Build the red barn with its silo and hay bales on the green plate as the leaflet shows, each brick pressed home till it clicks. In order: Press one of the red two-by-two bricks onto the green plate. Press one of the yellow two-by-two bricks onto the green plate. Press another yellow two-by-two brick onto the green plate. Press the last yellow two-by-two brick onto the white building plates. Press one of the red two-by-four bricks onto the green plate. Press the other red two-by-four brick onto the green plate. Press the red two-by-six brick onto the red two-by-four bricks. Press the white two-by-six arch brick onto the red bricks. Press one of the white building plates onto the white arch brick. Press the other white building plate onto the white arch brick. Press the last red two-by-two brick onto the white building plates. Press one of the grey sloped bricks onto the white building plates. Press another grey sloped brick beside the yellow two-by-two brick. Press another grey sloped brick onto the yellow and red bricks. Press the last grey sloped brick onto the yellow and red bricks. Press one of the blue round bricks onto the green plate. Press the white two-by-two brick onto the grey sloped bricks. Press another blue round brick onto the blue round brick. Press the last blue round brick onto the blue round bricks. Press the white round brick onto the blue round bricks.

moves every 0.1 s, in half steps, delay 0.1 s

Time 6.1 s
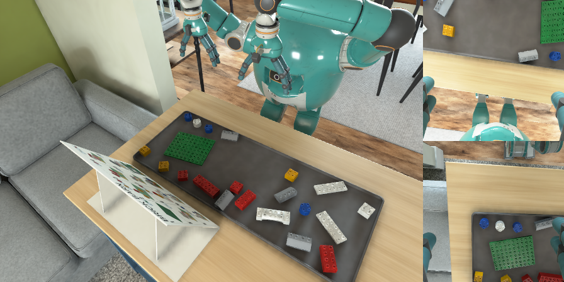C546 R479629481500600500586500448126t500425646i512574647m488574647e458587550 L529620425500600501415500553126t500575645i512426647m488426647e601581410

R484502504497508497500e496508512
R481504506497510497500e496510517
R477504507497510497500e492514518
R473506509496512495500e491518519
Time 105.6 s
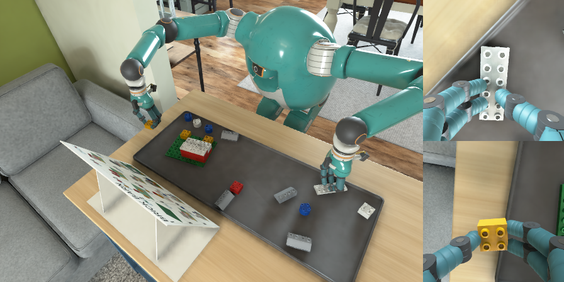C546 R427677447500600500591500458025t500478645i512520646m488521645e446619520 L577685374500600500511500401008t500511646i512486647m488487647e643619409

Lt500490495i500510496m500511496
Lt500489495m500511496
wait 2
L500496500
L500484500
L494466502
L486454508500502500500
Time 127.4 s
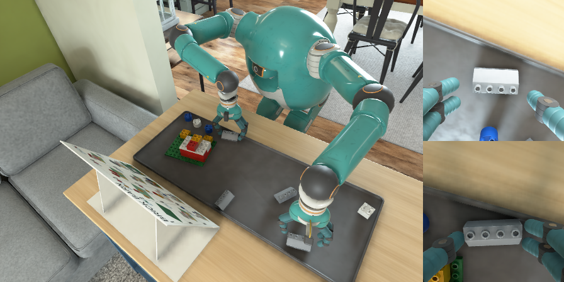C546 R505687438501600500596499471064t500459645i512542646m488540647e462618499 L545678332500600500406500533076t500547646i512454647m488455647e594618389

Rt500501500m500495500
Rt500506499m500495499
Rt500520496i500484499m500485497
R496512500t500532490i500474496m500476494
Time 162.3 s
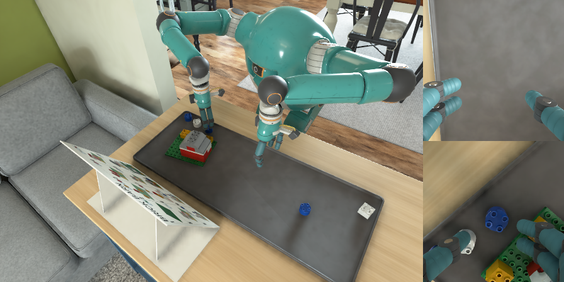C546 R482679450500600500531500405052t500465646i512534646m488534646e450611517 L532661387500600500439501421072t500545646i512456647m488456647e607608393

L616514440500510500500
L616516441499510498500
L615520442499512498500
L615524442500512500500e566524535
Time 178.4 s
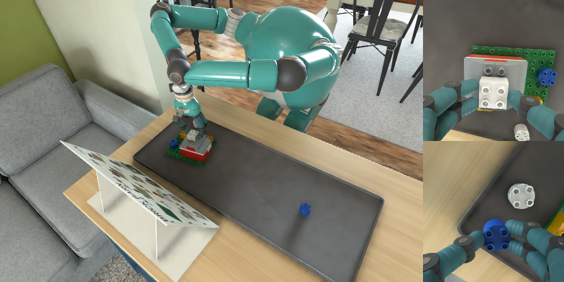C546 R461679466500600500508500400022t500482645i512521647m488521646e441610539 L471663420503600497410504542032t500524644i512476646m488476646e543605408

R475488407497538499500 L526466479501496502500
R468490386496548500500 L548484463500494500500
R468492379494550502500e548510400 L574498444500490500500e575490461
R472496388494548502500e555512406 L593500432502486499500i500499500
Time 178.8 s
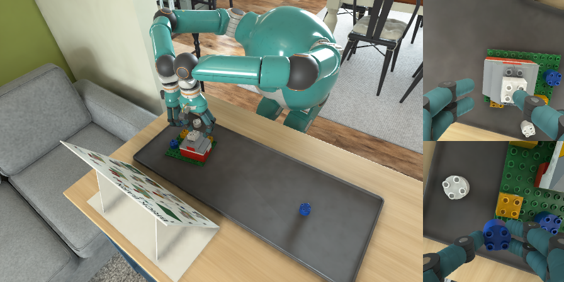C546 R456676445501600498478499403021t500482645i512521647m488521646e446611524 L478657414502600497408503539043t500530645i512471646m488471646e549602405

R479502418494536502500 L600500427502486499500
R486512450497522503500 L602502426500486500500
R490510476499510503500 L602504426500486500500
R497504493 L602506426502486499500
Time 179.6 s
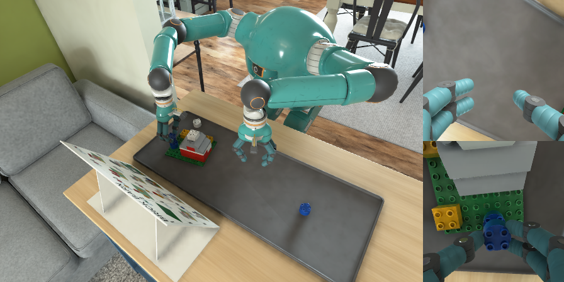C546 R451677429498600496456496410021t500482645i512521647m488521646e456615507 L521660381501600499402501519044t500531645i512470646m488470646e593605392

L603542423500486500500
L601544424500486500500
L593542432500486500500
L582544441500488500500
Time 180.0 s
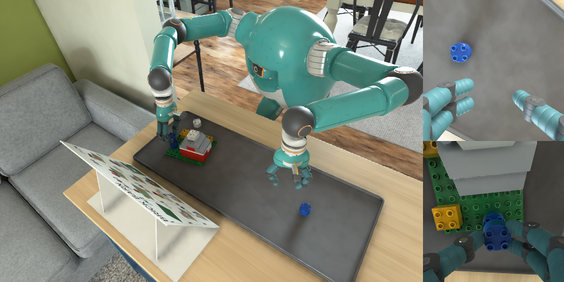C546 R451677429498600496456495410021t500482645i512521647m488521646e456615507 L543669365500600500400501508044t500531645i512470646m488470646e611610393

L560544456500492500500
L536540472500496500500
L516524487
hold
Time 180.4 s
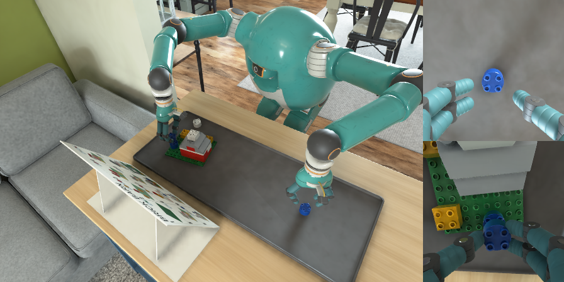C546 R451677429498600496456496410021t500482645i512521647m488521646e456615507 L554678356500600500400500503044t500531645i512470646m488470646e618613395

hold
hold
hold
R500510500501496497500 L498522501500498500500
R502520499501492497500 L496540502
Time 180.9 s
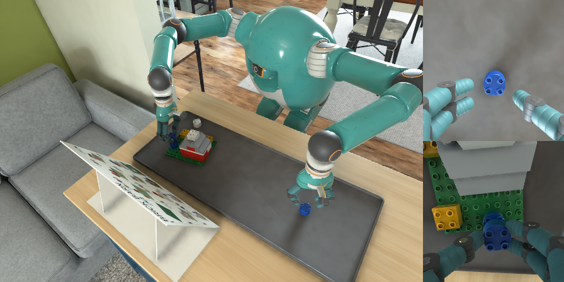C546 R451677429498600496456496410021t500482645i512521647m488521646e456615507 L554678356500600500400500503044t500531645i512470646m488470646e618614395

R502520499502494499500 L496540502
R502514499 L498526501
L500514500
hold
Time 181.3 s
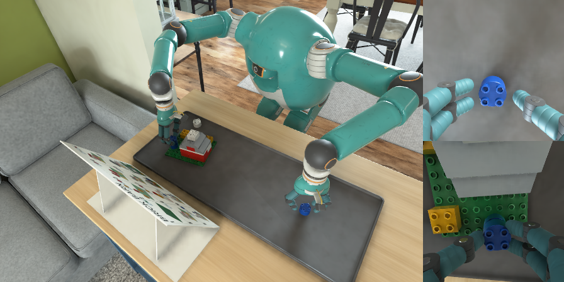C546 R452681429499600497459497409021t500482645i512521647m488521646e456617506 L554686356500600500400500502044t500531645i512470646m488470646e617615394

Rt500530484i500472487m500473488
hold
Lt500497500i500504500m500504500
R498502501 L502500499t500496500i500505500
R496502502 L502502499t500496500m500504500
Lt500496500i500505500m500504500
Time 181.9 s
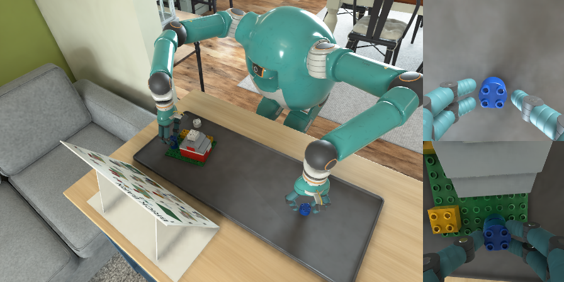C546 R452681429499600497459497409021t500482645i512521647m488520646e456617506 L554686356500600500400500502037t500527645i512474646m488474646e617615394

L499502498t500496500i500505500m500504500
R498502501 Lt500496500m500504500
Lt500496500i500505500m500504500
Lt500496500i500504500m500504500
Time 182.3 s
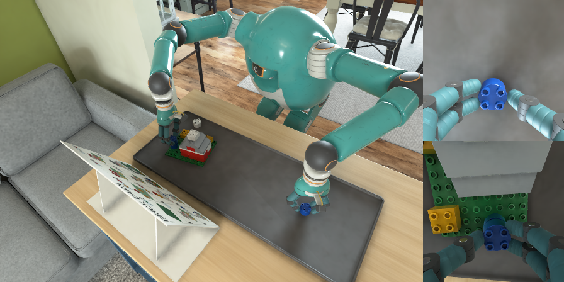C546 R452681429499600497459497409021t500482645i512521647m488520646e456617506 L554686356500600500400500502028t500523645i512479646m488478646e617615394

Lt500501500i500501500m500504500
Li500499500m500501500
Lt500488496i500510497m500508498
Lt500475490i500519493m500516494
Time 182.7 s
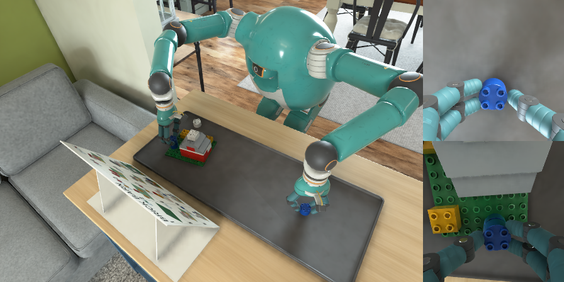C546 R452681429499600497459497409021t500482645i512521647m488520646e456617506 L554686356500600500400500502027t500524645i512479647m488480646e617615394

Lm500517493
Li500519493m500518493
R498498501
R496494502
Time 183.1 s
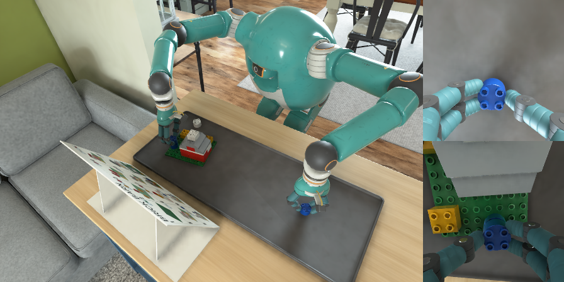C546 R452681429499600497459497409021t500482645i512521647m488520646e456617506 L554686356500600500400500502022t500520645i512481646m488481646e617615394

hold
R498498501
R500502500
R500506500
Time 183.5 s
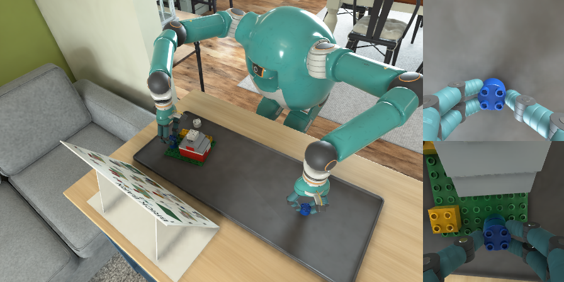C546 R451680430499600497459497409021t500482645i512521647m488520646e455617507 L554686356500600500400500502022t500520645i512481646m488481646e617615394

hold
hold
R498502501
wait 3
R497502499
hold
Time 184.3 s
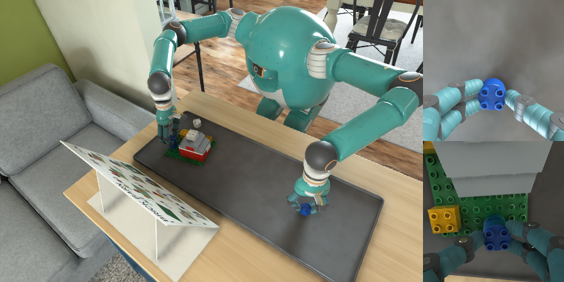C546 R451681430499600497459497409021t500482645i512521646m488520646e455617507 L554686356500600500400500502022t500520645i512481646m488481646e617615394

hold
R498498501
R496494502
hold
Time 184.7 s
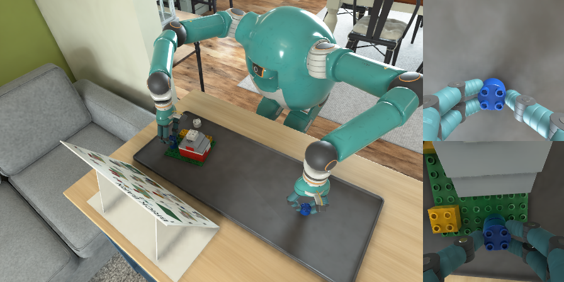C546 R451681430499600497459497409021t500482645i512521646m488520646e455617507 L554686356500600500400500502022t500520645i512481646m488481646e617615394

R498498501
R500502500
R500506500
hold
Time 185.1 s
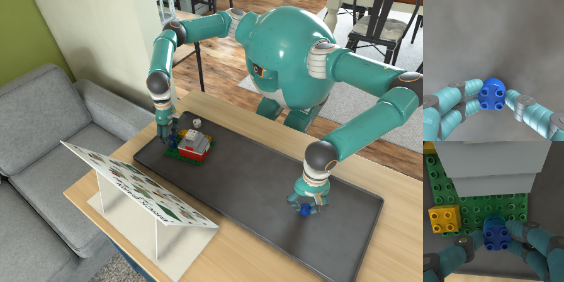C546 R450681430499600497459497409021t500482645i512521646m488520646e455617507 L554686356500600500400500502022t500520645i512481646m488481646e617615394

hold
R498502501
hold
R496502500
hold
R498502501
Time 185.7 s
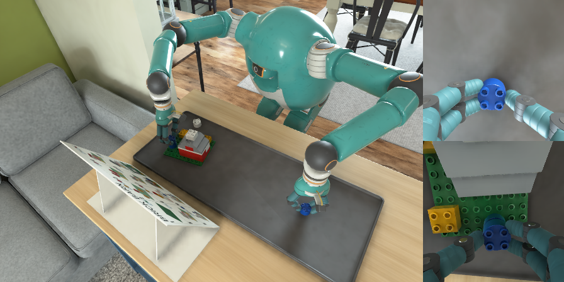C546 R450681430499600497459497409021t500482645i512521646m488520646e455618507 L554686356500600500400500502022t500520645i512481646m488481646e617615394

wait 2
R498498501
R498494501
R497494499
R497498499
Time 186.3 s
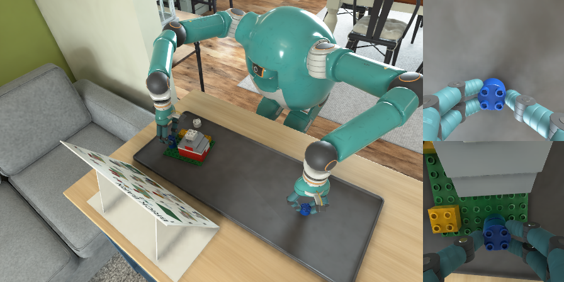C546 R450680430499600497459497409021t500482645i512521646m488520646e455617507 L554686356500600500400500502022t500520645i512481646m488481646e617615394

R498504501
R500506500
Rt500530485i500471487
hold
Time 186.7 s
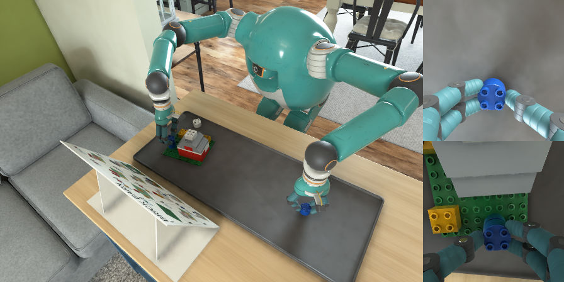C546 R450681430499600497459497409021t500482645i512521646m488520646e455618507 L554686356500600500400500502022t500520645i512481646m488481646e617615394

hold
R500512500
R500522500
R500526500
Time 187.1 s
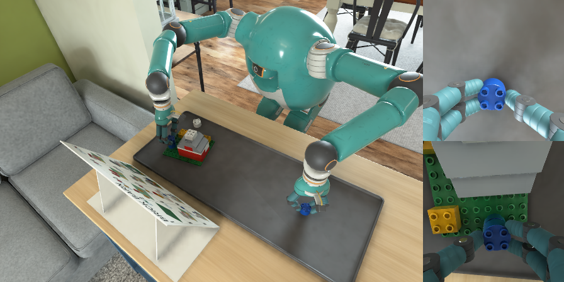C546 R450681430499600497459497409021t500482645i512521646m488520646e455618507 L554686356500600500400500502022t500520645i512481646m488481646e617615394

R500528500 L500502500
R500530500e499508498
R500532500t500532482i500474489m500475490e499506498
hold
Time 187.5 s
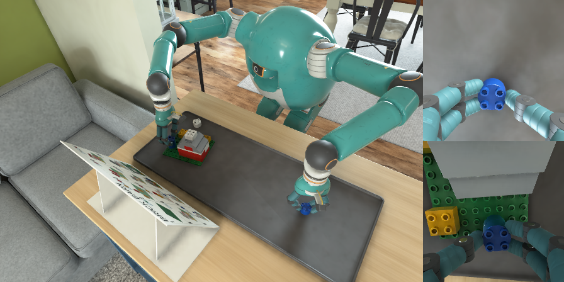C546 R450682430499600496459496409021t500482645i512521646m488520646e455618507 L554686356500600500400500502022t500520645i512481646m488481646e617615394

R500530500
R500522500
R500514500
R500512500
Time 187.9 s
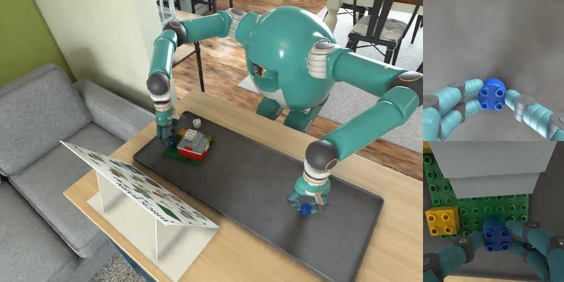C546 R450682430499600496459496409021t500482644i512521646m488520646e455618507 L554686356500600500400500502022t500520645i512481646m488481646e617615394

hold
hold
R500508500t500517493i500486496m500487496 L499492498
R500502500t500499500i500499500m500499500 L497480499
R500500500t500498500i500501500m500501500 L494462502
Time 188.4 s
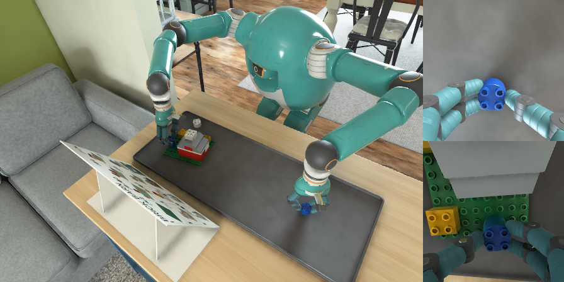C546 R450682430499600496459496409022t500482644i512521646m488521646e455618507 L554686356500600500400500502022t500520645i512481646m488481646e618615394

R500496500t500498500i500502500m500502500 L488448507
R501476502t500498500i500503500m500503500 L466442523500504500500e482480499
R499458503499500498500t500493500i500506500m500506500 L439442540500506500500e465478493
R488460513t500492500m500506500 L413442557499508498500
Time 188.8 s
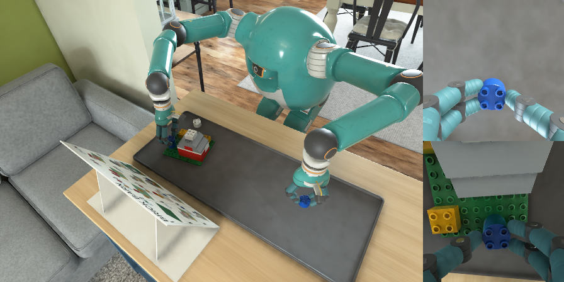C546 R450680430499600497459497409028t500479645i512524647m488523646e455617507 L551676358500600500400500503022t500520645i512481646m488481646e616613395

R473474528i500503499m500503500 L397448570501510497500
R452486548502500499500m500501500 L387450577502512499500
R434492566i500500499 L387456577500512500500e412472495
R424496579502500499500i500500501 L387462577500512500500
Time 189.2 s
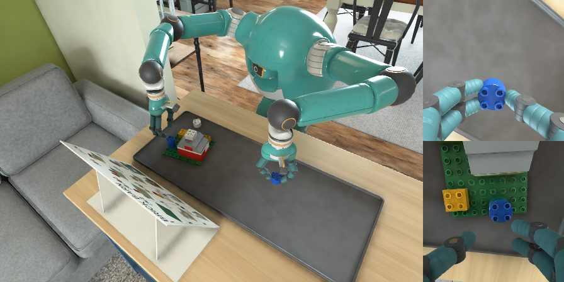C546 R444673436500600497459497409040t500471645i512528646m488528646e452613513 L530664373501600500401501510022t500520645i512481646m488481646e602608392

R418496584t500500501i500500501e462492570 L387468577500512500500
R416498586503500501500e468492569 L387478577500512500500
R418498585503500501500e473496565 L387484577500512500500
R426502578 L387492577500512500500
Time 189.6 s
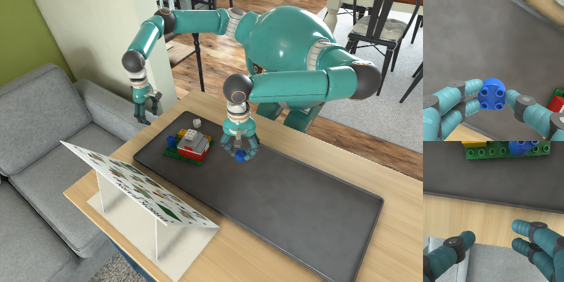C546 R427672453500600498459498409040t500471646i512528647m488528646e444612528 L505657390502600500402502519022t500520645i512481646m488481646e580603394

R434504566502500499500 L387496577501512502500
R452512548 L386500575501512502500e388494548
R473516528 L388502574500512500500
R488512513 L388500576500512500500
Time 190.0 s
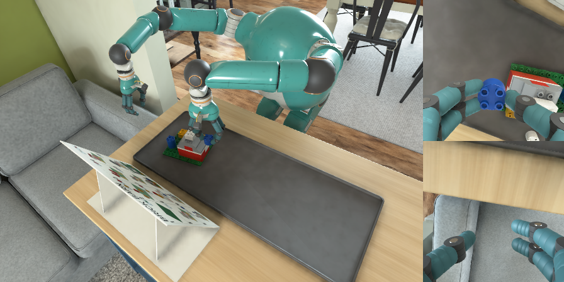C546 R413673468500600499459499409040t500471646i512528647m488528646e440613539 L481656407502600500404502528022t500520645i512481646m488481646e555602402

L388504576500512500500t500476489i500522491m500520492
L393520572498512501500t500477490i500521492m500519493
L404538565498510501500t500474488i500523490m500521491
L429548549501506502500t500471486i500525489m500523490
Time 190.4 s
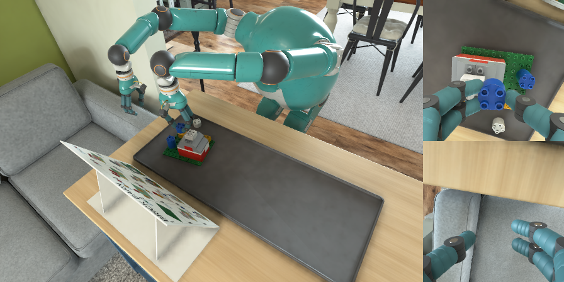C546 R411675470500600499459499409040t500471646i512528647m488528646e439614540 L458657424503600499407503537022t500520645i512481646m488481646e531605420

L456548529501504502500t500470484i500526488m500524489
L479546511t500472486i500524489m500523490
L493544503t500478490i500520492m500518493
L500528500t500479492i500519493m500517494
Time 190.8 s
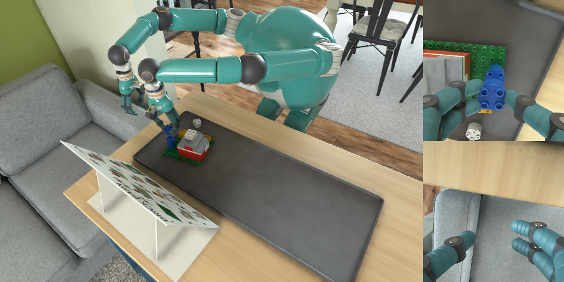C546 R411675469500600499459499409040t500471646i512528647m488528646e439614540 L447668431502600500408502540022t500520644i512481646m488481646e520614431

Lt500479491
hold
hold
L499508498498506501500
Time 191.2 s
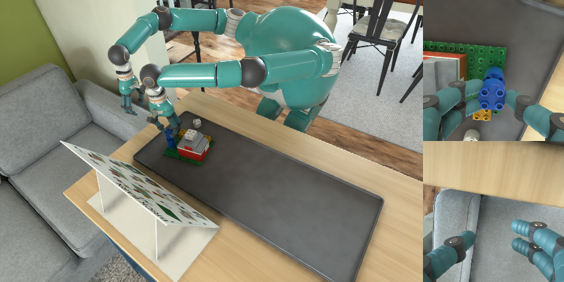C546 R411675469500600499459499409040t500471646i512528647m488528646e439614540 L447671432502600500408502540022t500520645i512481646m488481646e521615429

L497516497499510503500
L497518499499508503500
L500512500
L500508500
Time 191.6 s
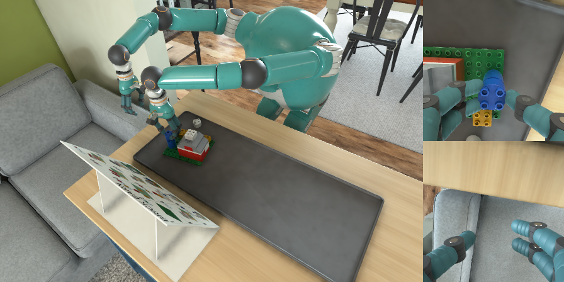C546 R411675469500600499459499409040t500471646i512528647m488528646e439614540 L446674431501600499410501544022t500520645i512481646m488481646e521616428

hold
hold
hold
L500510500
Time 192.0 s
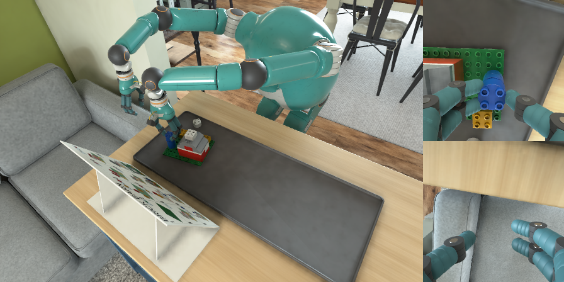C546 R411675469500600499459499409040t500471646i512528647m488528646e439614540 L446675431501600499410501545022t500520645i512481646m488481646e521616428

L500518500
L500522500t500477490i500520492m500518493
L500526500t500474488i500523490m500521491
L500524500t500471486i500525489m500523490
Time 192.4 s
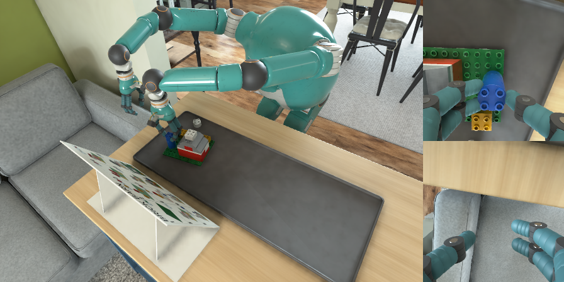C546 R411675470500600499459499409040t500471646i512528647m488528646e439614540 L446676431500600499410501544022t500520645i512481646m488481646e521617428

L500526500t500469483
Lt500469484
hold
L502516499
L502508499
L502506499
hold
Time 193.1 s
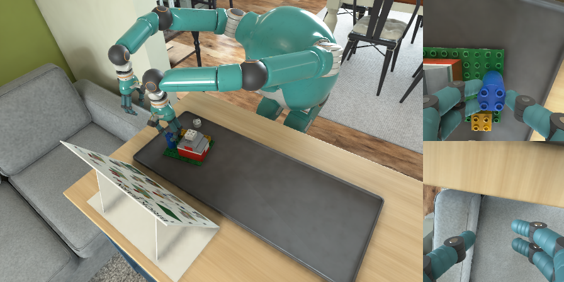C546 R411675470500600499459499409040t500471646i512528647m488528646e439614540 L446676431500600499410501544021t500519644i512481646m488481645e521617428

hold
L500504500t500484494i500513496m500512496
L502500499t500499500i500501500m500501500
L502498499t500501500i500499500m500499500
L500492500t500502500i500497500m500497500
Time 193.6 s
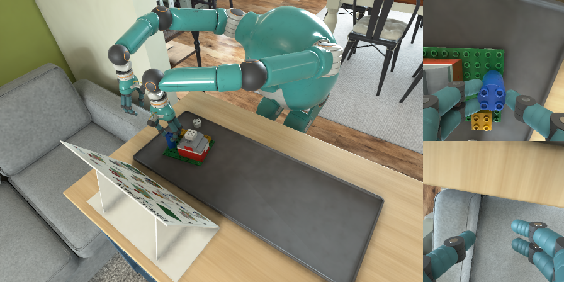C546 R411675469500600499459499409040t500471646i512528647m488528646e439614540 L446676431501600499410501545023t500521645i512480646m488481646e521617428

L500472500t500503500i500496500m500496500
L504452505t500508500i500491500m500492500
L517454521500498500500t500512500i500488500m500488500
L532468541500496500500
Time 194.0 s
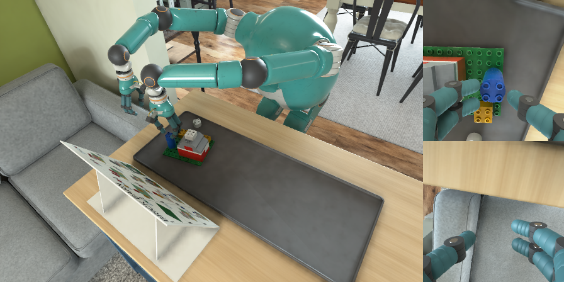C546 R411675469500600499459499409040t500471646i512528647m488528646e439614540 L447670431501600499410501545032t500525645i512476646m488476646e521614428

L552494563500494500500m500494500e538460465
L565512579503494501500
L572530587503494501500m500499501
L571540588502494499500
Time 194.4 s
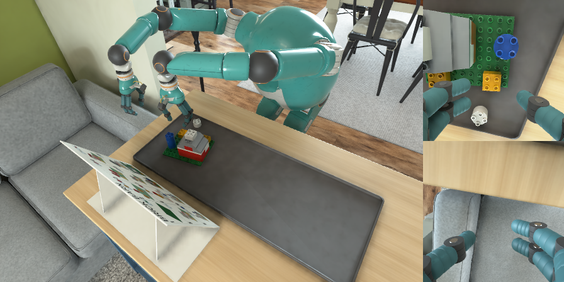C546 R411675469500600499459499409040t500471646i512528647m488528646e439614540 L457668444500600499409501541051t500535645i512466646m488467646e529606422

L557548570502494499500
L536548546
L517532521
L506512508t500500501
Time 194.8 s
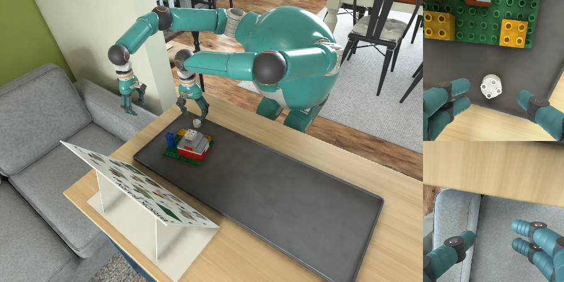C546 R411675469500600499459499409040t500471646i512528647m488528646e439614540 L469677459500600499407500538052t500535645i512466646m488466647e532606418

L501502502
hold
Lt500497500i500502500m500503500
L500516500t500495500i500505500m500505500
